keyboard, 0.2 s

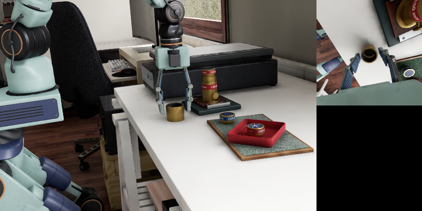R 26 326 1180, -1 100 0, 99 1 13, 69. Base. Camera 1110, -2 26 96, 100 7 0

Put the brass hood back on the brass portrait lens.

> f3
